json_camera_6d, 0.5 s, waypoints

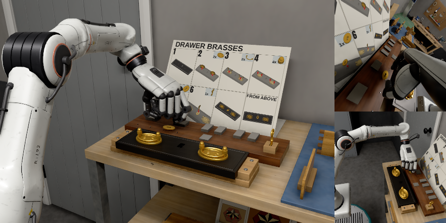R -4 34 1049, 3 93 36, 89 14 -44, 27, tips 23 33 155, 23 101 157, 8 62 105, -14 57 94, -30 56 84. Base. Camera 471, -3 -93 -37
{"arm": {"position": [-0.004, 0.034, 1.049], "rotation": [0.459, -0.336, 0.823, 0.888, 0.140, -0.438], "gripper": 0.027, "thumb": [0.023, 0.033, 0.155], "index": [0.023, 0.101, 0.157], "middle": [0.008, 0.062, 0.105], "ring": [-0.014, 0.057, 0.094], "little": [-0.030, 0.056, 0.084]}, "base": [0.000, 0.000, 0.000]}

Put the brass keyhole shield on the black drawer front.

{"arm": {"position": [0.006, 0.058, 1.059], "rotation": [0.481, -0.339, 0.808, 0.876, 0.147, -0.460], "gripper": 0.027, "thumb": [0.023, 0.033, 0.155], "index": [0.023, 0.101, 0.157], "middle": [0.008, 0.062, 0.105], "ring": [-0.014, 0.057, 0.094], "little": [-0.030, 0.056, 0.084]}, "base": [0.000, 0.000, 0.000]}
